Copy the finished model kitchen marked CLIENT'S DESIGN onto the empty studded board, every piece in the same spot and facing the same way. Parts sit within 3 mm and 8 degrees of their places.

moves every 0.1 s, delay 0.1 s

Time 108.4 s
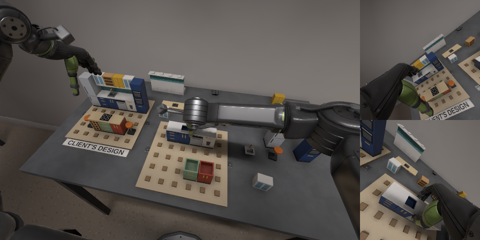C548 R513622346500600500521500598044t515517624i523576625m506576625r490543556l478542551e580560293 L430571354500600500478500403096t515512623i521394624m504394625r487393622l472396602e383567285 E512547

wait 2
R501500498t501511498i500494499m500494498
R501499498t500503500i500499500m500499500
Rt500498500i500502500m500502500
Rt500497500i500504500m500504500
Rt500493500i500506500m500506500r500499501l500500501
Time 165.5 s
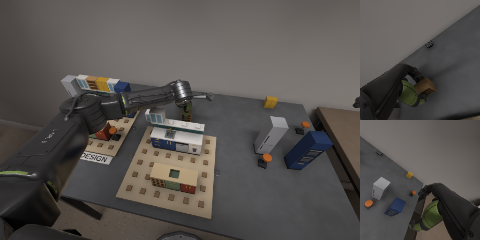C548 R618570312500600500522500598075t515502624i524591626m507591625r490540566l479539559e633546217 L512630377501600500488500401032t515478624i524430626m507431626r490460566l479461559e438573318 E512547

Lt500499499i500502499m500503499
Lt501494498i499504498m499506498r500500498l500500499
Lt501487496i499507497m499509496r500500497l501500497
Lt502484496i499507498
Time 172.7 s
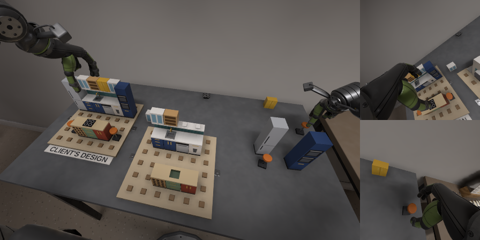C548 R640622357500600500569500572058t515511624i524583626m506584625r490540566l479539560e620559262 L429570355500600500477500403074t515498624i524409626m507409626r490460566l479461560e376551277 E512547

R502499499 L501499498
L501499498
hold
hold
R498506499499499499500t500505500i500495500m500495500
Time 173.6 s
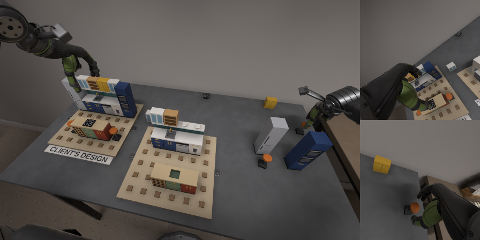C548 R639627357502600499568499573049t515515624i524578626m506579625r490540566l479539560e619561264 L429570355500600500477500403074t515498624i524409626m507409626r490460566l479461560e376551277 E512547

R500505499t500502500i500498500m500499500r499500500l500500499
R500502499t500499500i500501500
Ri500502500r500500501l500500501
Ri500501500
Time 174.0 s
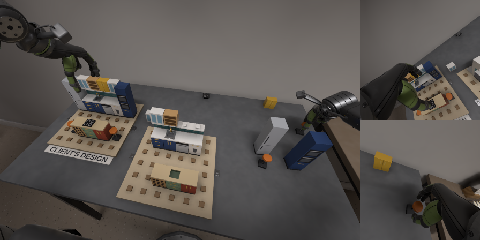C548 R639630358502600499568499573043t515519624i524576625m506577625r490540566l478539559e618563264 L429570354500600500477500403074t515498624i524409626m507409626r490460566l479461560e376551277 E512547

hold
Rt500506500i500494500m500495500
Rt500512500i500488500m500489500
Rt500512500i500488500m500489500
Rt500502500i500499500m500499500
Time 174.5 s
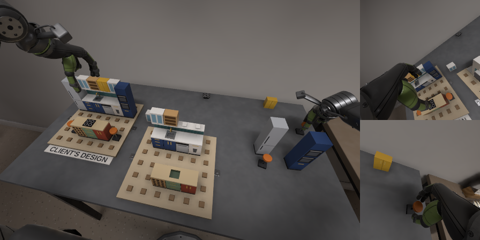C548 R639630358502600499568499573035t515522624i524572625m506573625r490540566l478539560e618563264 L429570354500600500477500403074t515498624i524409626m507409626r490460566l479461560e376551277 E512547

Rt500506498i499498499m500499499r500500499l501500499
Rt501512496i499495498m500496498r500500497l501500497
Rt501514496i499492498m500493498
Rt501512497r500500497l501500497
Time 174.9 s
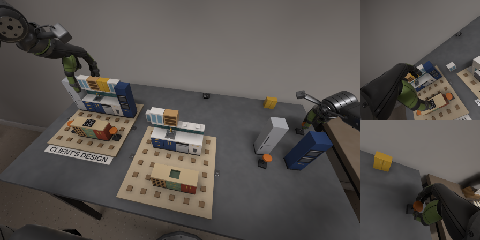C548 R639630358502600499568499573026t515528624i524568625m506569625r490540565l479539558e618563264 L429570354500600500477500403074t515498624i524409626m507409626r490460566l479461560e376551277 E512547

Rr500500497l501500497
hold
Rr500500497l500500498
R499497499r500500497l500500498
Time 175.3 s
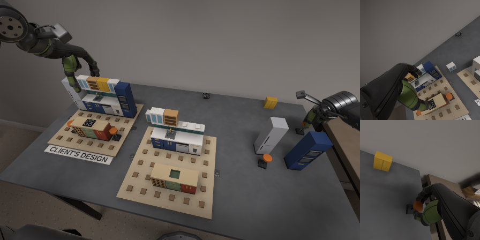C548 R639630358502600499568499573025t515528624i524568625m507568625r490540561l479539555e618563264 L429570354500600500477500403074t515498624i524409626m507409626r490460566l479461560e376551277 E512547

R495489499
R489481500
R474482502r500501498l500501499e499489503
R459487505e495491507
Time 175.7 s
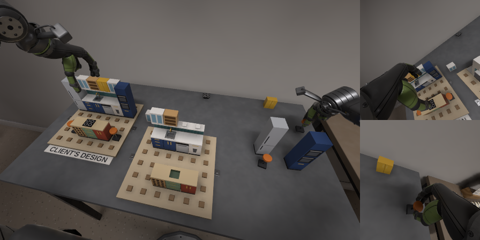C548 R636625358502600500568499573025t515528624i524568625m507568625r491540558l479539553e619561263 L429570354500600500477500403074t515498624i524409626m507409626r490460566l479461560e376551277 E512547

R451491506e491493513
R449493506500499501500r499501499l500501499
R448495504
R449496502
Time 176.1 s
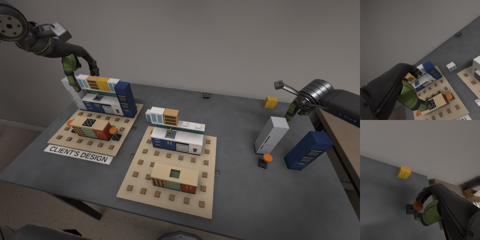C548 R614622361501600500568499574025t515528624i524568625m507568625r490541557l478541552e616556267 L429569355500600500477500403074t515498624i524409626m507409626r490460566l479461560e377551277 E512547

R448497500499499500500r500502499l500501499
R449497498
R449497495500499500500
R450497492500498501500
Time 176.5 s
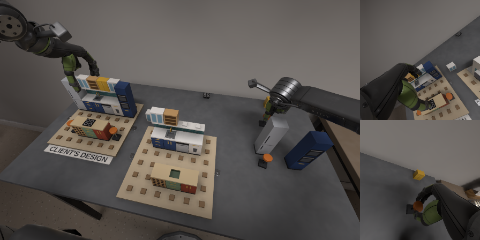C548 R591620361502600499567499574025t515528624i524568625m507568625r490543556l478542551e611556274 L429569354500600500477500403074t515498624i524409626m507409626r490460566l479461560e377551277 E512547

R450497488
R451497484
R453497480500499500500
R456497476500498500500
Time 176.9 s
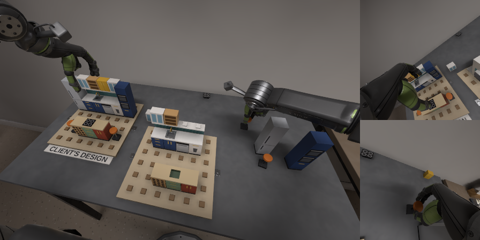C548 R569619356501600500566499576025t515528624i524568625m507568625r490543556l478542550e605555279 L429569354500600500477500403074t515498624i524409626m507409626r490460566l479461560e377551277 E512547

R458497470
R461497467499499501500
R464497464
R467497461500499500500
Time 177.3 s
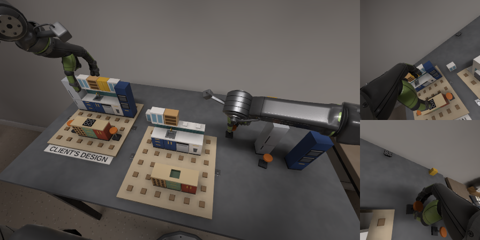C548 R550618343501600500564500577025t515528624i524568625m507568625r490543556l478542550e600555283 L430569354500600500477500403074t515498624i524409626m507409626r490460566l479461560e377551277 E512547

R469497458500498500500
R471498456
R473498455e485497509
R475498454499499501500e480484511 Le501500501
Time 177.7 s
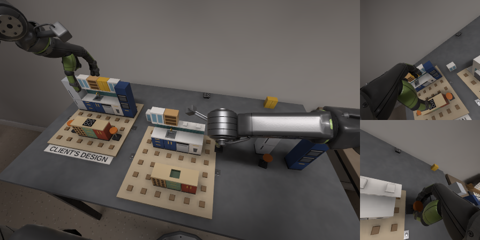C548 R537617325501600501563499578025t515528624i524568625m507568625r490543556l478542550e596556286 L430569355500600500477500403074t515498624i524409626m507409626r490460566l479461560e377551277 E512547

R476499453e475475512
R477501453499499500500e469478513 Le501497499
R479503453e465487512
R482505457e467492511
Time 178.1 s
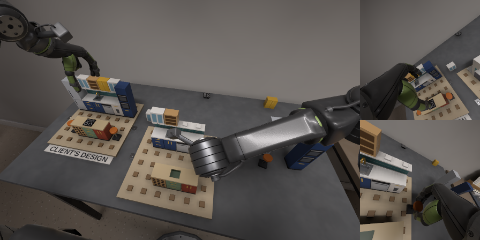C548 R526618305500600501561499579025t515528624i524568625m507568625r490543556l478542550e585548291 L430570355500600500477500403074t515498624i524409626m507409626r490460566l479461560e377551278 E512547

R488510469
R494513483
R498510492
hold
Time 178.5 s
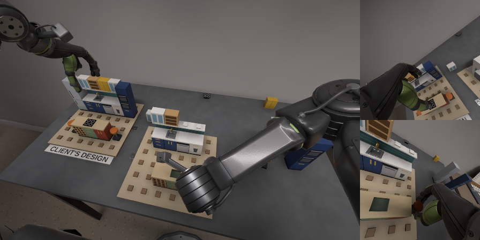C548 R521623294500600500561500579025t515528624i524568625m507568625r490543556l478542550e574549295 L430570355500600500477500403074t515498624i524409626m507409626r490460566l479461560e377551278 E512547

hold
hold
hold
R501501499500500499500
R501503499500499497500
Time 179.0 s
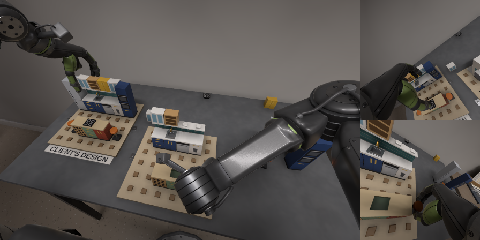C548 R521623293500600500561500579025t515528624i524568625m507568625r490543556l478542550e573549295 L430570355500600500477500403074t515498624i524409626m507409626r490460566l479461560e377551277 E512547

R501503499501499497500
R501503499501499497500
R501503499
R501504499
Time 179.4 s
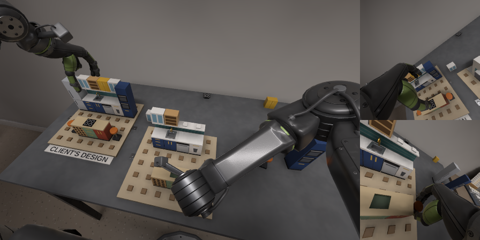C548 R521625294505600501560497580025t515528624i524568625m507568625r490543556l478542550e571550296 L430570355500600500477500403074t515498624i524409626m507409626r490460566l479461560e377551277 E512547

R501504499
R501504499
R501504499
R500504499
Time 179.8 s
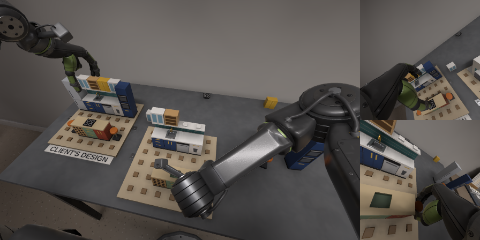C548 R521627294505600501560496580025t515528624i524568625m507568625r490543556l478542550e570551296 L430570355500600500477500403074t515498624i524409626m507409626r490460566l479461560e377551277 E512547

hold
R501499499
hold
hold
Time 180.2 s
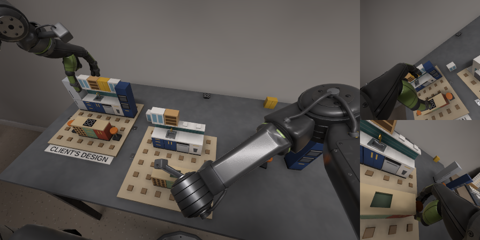C548 R521627294505600501560496580025t515528624i524568625m507568625r490543556l478542550e570552296 L430570355500600500477500403074t515498624i524409626m507409626r490460566l479461560e377551278 E512547

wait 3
R501499499t502510498i499494499m499495498
R501498499t501504499i500498499m500498499
Rt500499500i500501500m500501500
Rt500497500i500503500m501503500
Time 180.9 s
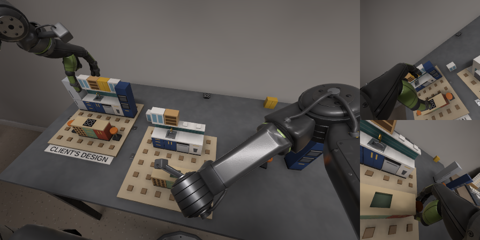C548 R521627294505600501560497580026t515527624i524568625m506568624r490543556l478542550e570552296 L430570355500600500477500403074t515498624i524409626m507409626r490460566l479461560e377551278 E512547

Rt500496500i500505500m500505500
Rt500493500i500506500m500506500r500498504l500499503
Ri500504500r500499504
R501497498t500493500i500505500m500505500r500498507l501498506
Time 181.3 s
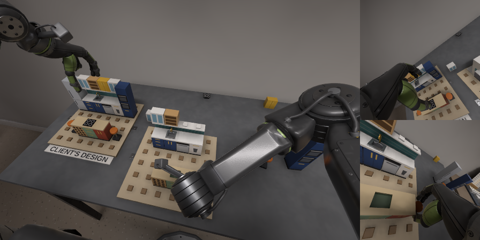C548 R521627294505600501560496580037t515522624i524574625m507574625r490542558l478541552e570551296 L430570355500600500477500403074t515498624i524409626m507409626r490460566l479461560e377551277 E512547

R501486498t500491500i500508500m500508500r500500504l501499503e498487499
R501473499r500500503e498470498
R500462501r500500502l500500502e499455495
R501457505r500500502e504451491
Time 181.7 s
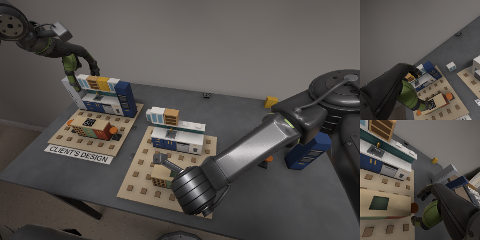C548 R521619294505600501560496580054t515513624i524581625m507582625r490541563l479540556e570545295 L430570355500600500477500403074t515498624i524409626m507409626r490460566l479461560e377551277 E512547

R505468519500499500500m500500501r500500502e514466489
R509482535500498501500r500500502l500500502
R512493546500497501500r500499501
R514498551500497500500r500499501e523508496
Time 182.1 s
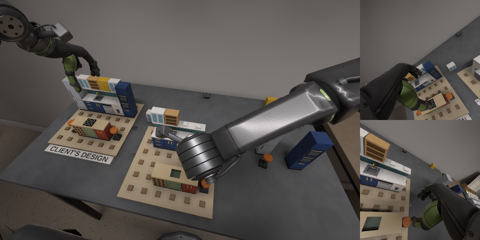C548 R524607305504600501559497581056t515512624i524582625m507582626r490541565l478540559e576530291 L430570355500600500477500403074t515498624i524409626m507409626r490460566l479461560e377551278 E512547

R515500551500496500500l501499501e521509496
R517501550501495501500
R519501548501495501500
R523501546501495501500
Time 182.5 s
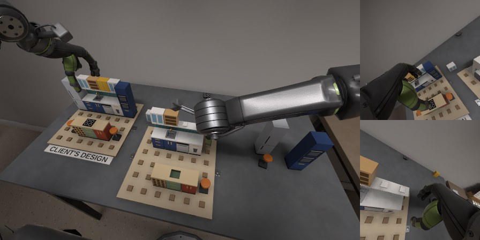C548 R530608328504600500553498584056t515511624i524582625m507582626r490540566l479539560e585532288 L430570355500600500477500403074t515498624i524409626m507409626r490460566l479461560e377551277 E512547

R528502544501494501500
R533502542501493501500
R538502537501493501500
R542502531501493501500
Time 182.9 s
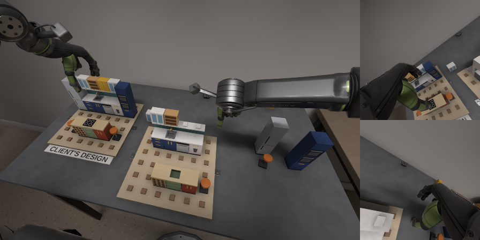C548 R543608347503600500545499589056t515511624i524582625m507582626r490540566l479539560e593535285 L430570354500600500477500403074t515498624i524409626m507409626r490460566l479461560e377551277 E512547

R547502523501493501500
R551502517501493501500
R553501511501493500500
R553501506500494500500
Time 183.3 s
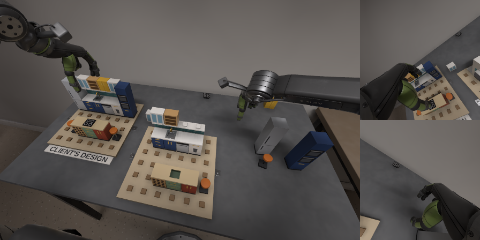C548 R564610357501600500535499594056t515511624i524582625m507582626r490540566l479539560e603538279 L430570354500600500477500403074t515498624i524409626m507409626r490460566l479461560e377551277 E512547

R554501502500495501500e523502479
R553501498501495501500
R554500496501496500500
R553502494500497500500
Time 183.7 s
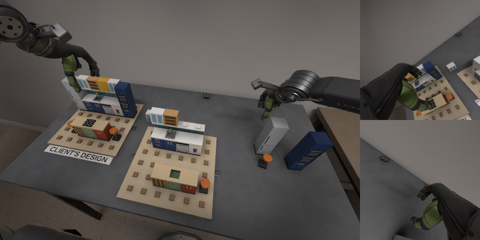C548 R587610358501600500527499596056t515511624i524582625m507582626r490540566l479539560e614540269 L429570354500600500477500403074t515498624i524409626m507409626r490460566l479461560e376551277 E512547

R551504493500497501500
R546507493
R531512495500499500500
R514516497
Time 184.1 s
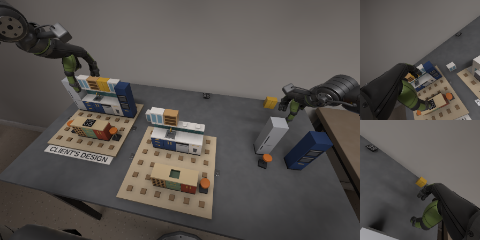C548 R608613356500600500524500597056t515511624i524582625m507582626r490540566l479539560e621544260 L429570355500600500477500403074t515498624i524409626m507409626r490460566l479461560e376551277 E512547

R504512498
hold
hold
hold
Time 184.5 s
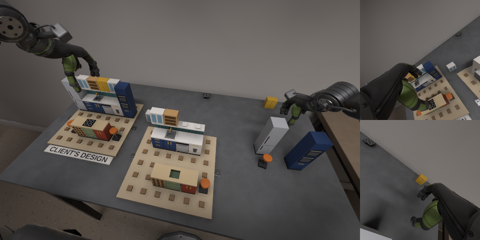C548 R610618355500600500524500597056t515511624i524582625m507582626r490540566l479539560e622546259 L429570355500600500477500403074t515498624i524409626m507409626r490460566l479461560e376551277 E512547

hold
B507500500
B518500500
R501501502500499500500 B529500500
B538499499
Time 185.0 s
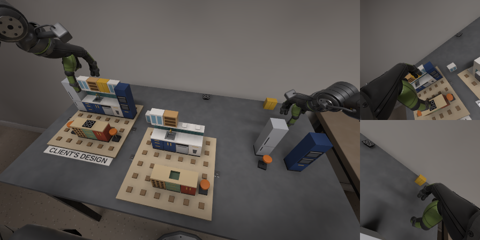C548 R610617356500600501524499597056t515511624i524582625m507582626r490540566l479539560e622546262 L430569355500600501477501403074t515498624i524409626m507409626r490460566l479461560e377551280 E512547

B544499499
B547500499
B546500499
B540499499
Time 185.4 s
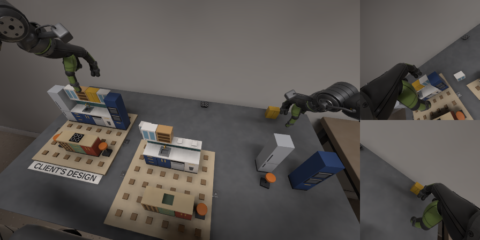C548 R610618355500600500523500597056t515511624i524582625m507582626r490540566l479539560e622546259 L429570355500600500477500403074t515498624i524409626m507409626r490460566l479461560e376551277 E512547

B531500500
B521500500
hold
hold
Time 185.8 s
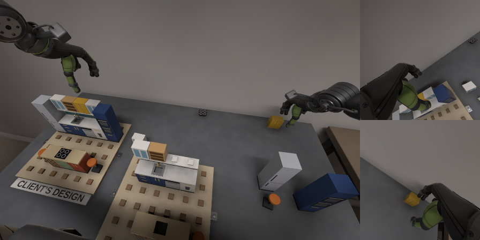C548 R610618354500600500523500597056t515511624i524582625m507582626r490540566l479539560e622546257 L429570353500600500477500403074t515498624i524409626m507409626r490460566l479461560e376551275 E512547

hold
R500499499
hold
hold
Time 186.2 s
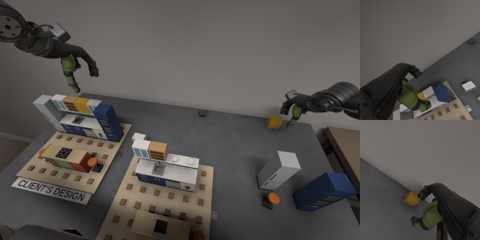C548 R610617355500600501523499597056t515511624i524582625m507582626r490540566l479539560e622546260 L429569354500600500477500403074t515498624i524409626m507409626r490460566l479461560e376551278 E512547

hold
hold
hold
hold
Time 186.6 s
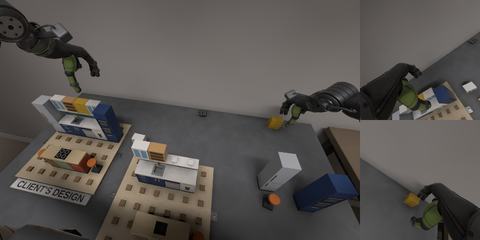C548 R610618355500600500523500597056t515511624i524582625m507582626r490540566l479539560e622546259 L429570354500600500477500403074t515498624i524409626m507409626r490460566l479461560e376551277 E512547

R500491499
R500485501
R501489506
R502499512
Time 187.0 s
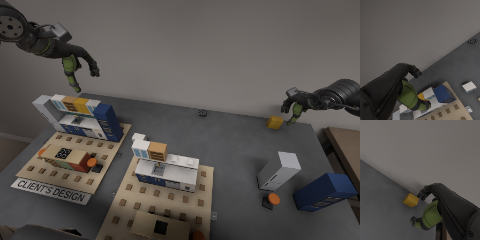C548 R610614356500600500523500597056t515511624i524582625m507582626r490540566l479539560e622545259 L429570355500600500477500403074t515498624i524409626m507409626r490460566l479461560e376551277 E512547

R503511517
R504519520
R503519518
R502514513
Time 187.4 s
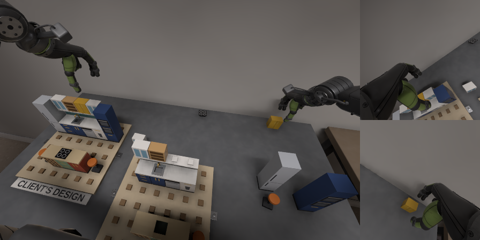C548 R611619363500600500523500597056t515511624i524582625m507582626r490540566l479539560e618548266 L429570355500600500477500403074t515498624i524409626m507409626r490460566l479461560e376551277 E512547

R502507505
R501501500
hold
hold
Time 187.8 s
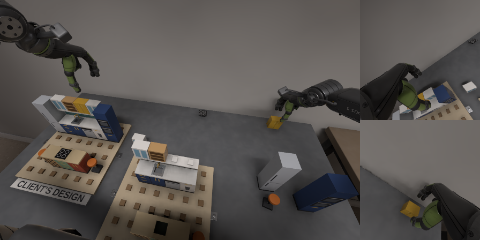C548 R612623367500600500523500597056t515511624i524582625m507582626r490540566l479539560e615551269 L429570354500600500477500403074t515498624i524409626m507409626r490460566l479461560e376551277 E512547

R501508499500499500500t500506501i500495501m500495500
R501517500500499499500
R501519500i500495500
R501517499t500504499m500497499l500500499
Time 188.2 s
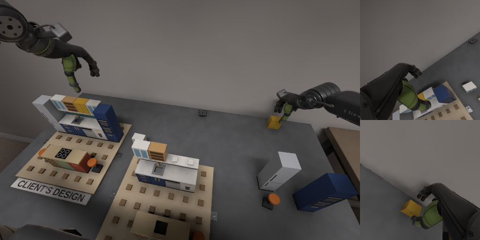C548 R612626367501600500522500598048t515515625i524579626m507578626r490540566l479539560e614554270 L429570355500600500477500403074t515498624i524409626m507409626r490460566l479461560e376551277 E512547

R501512498500500500500t500501500m500499500l500501500
R500507498
R500502499t500499500
hold
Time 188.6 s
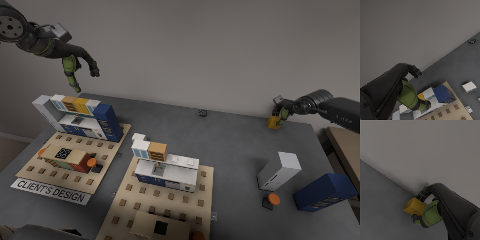C548 R612632367501600500522500598044t515518625i524576625m507576625r490540566l479539560e613557271 L429570354500600500477500403074t515498624i524409626m507409626r490460566l479461560e376551277 E512547

Rl500499500
hold
Rt500506500i500494500m500493500
Rt500512500i500488500m500487500
Ri500488500m500488500
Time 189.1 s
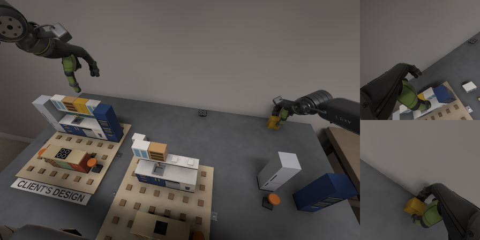C548 R612633367501600500522500598038t515520624i524573625m507573626r490540566l479539560e613557271 L429570354500600500477500403074t515498624i524409626m507409626r490460566l479461560e376551277 E512547

Rt500502500i500499500m500498499
Rt500507498i499499499m499498498r500500498l500501498
Rt501514496i499496498m499495497r500500497l501500497
Rt501516495i499493498m499493497r500500497l501500497
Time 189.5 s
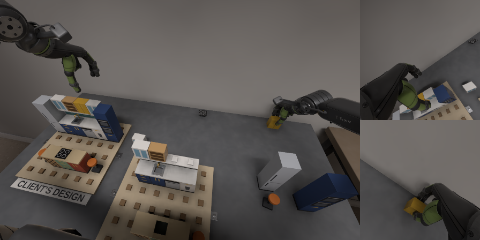C548 R612633367501600500522500598027t515526624i524568625m506568625r490540565l478539559e613557271 L429570354500600500477500403074t515498624i524409626m507409626r490460566l479461560e376551277 E512547

Rt501514496m500492497r500500497l501501497
Rt501514496i499491498m500491497r500500497l501500497
Rr500500497l500500498
Rr500500497l500500498
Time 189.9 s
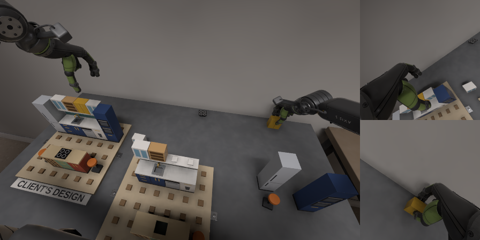C548 R612633367501600500522500598025t515527624i523567625m506567625r490540561l479539555e613557271 L429570354500600500477500403074t515498624i524409626m507409626r490460566l479461560e376551277 E512547

R499497498
R496488496t501515496r500501497l500501498
R491478493
R478475487
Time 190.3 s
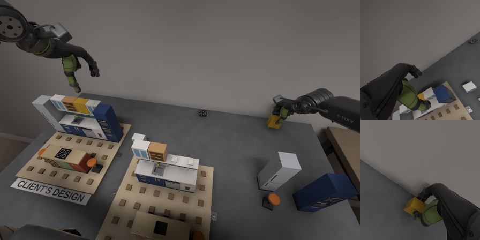C548 R611629366501600500522500598025t515527624i523567625m506567625r491540558l479540553e614555270 L429570354500600500477500403074t515498624i524409626m507409626r490460566l479461560e376551277 E512547

R464476479m500492498r499501499l500501499
R458479475
R456482474e503483494
R455484474t500515496r500502499l500501499e499484499
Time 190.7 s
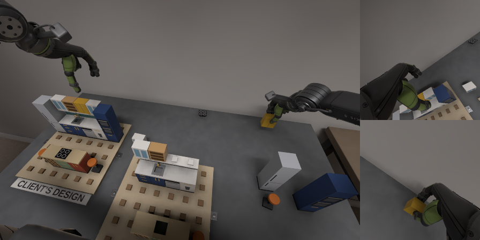C548 R595620358501600500522499598025t515527624i523567625m506567625r490541557l478541552e618547266 L429570354500600500477500403074t515498624i524409626m507409626r490460566l479461560e376551277 E512547

R454484474499499501500
R455485474
R455484474
R455485474
